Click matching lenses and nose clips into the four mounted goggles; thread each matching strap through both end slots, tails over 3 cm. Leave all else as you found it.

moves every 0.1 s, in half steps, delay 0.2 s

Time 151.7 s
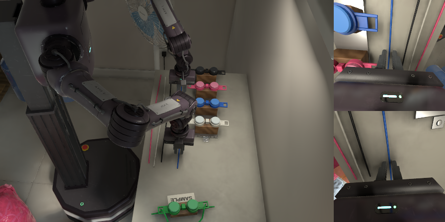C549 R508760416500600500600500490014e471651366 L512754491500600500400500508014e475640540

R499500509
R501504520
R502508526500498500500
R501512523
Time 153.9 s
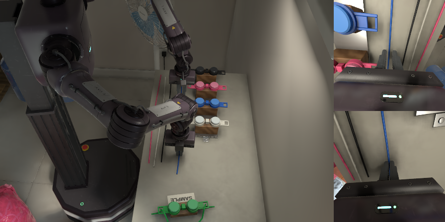C549 R508762412500600500600500491003e469652364 L512754491500600500400500508014e475640540

R496498478
hold
hold
hold
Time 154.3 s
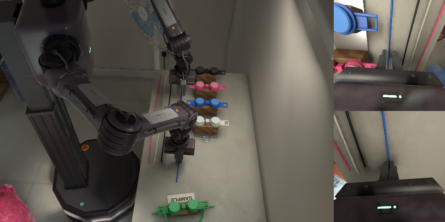C549 R508762406500600500600500491003e466652361 L513754491500600500400500508014e475640540

hold
L497516500498498499500e502524501
L498534499498496499500e503544500
L497540500499496502500e503546495
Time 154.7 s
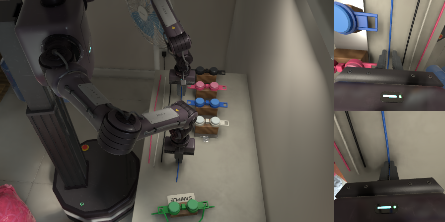C549 R508762406500600500600500491003e466652361 L512757491500600500400500507014e475642540

L499534502e504530488
L498526503500498500500e504520488
L497514500
L497506500
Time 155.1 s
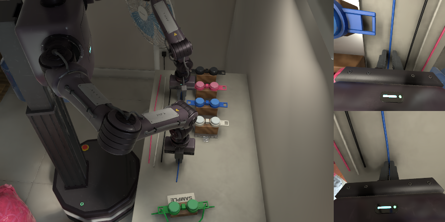C549 R508762407500600500600500491003e466652361 L513764491499600500400499505014e476649539

hold
hold
L498500503500500500486
hold
hold
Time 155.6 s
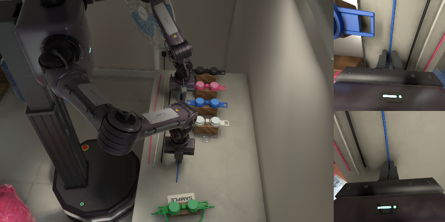C549 R508762407500600500600500491003e466652361 L513764491500600500400500505014e476650539

hold
hold
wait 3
R498474503 L496474499
R498446506501500498500 L495446497498500499500
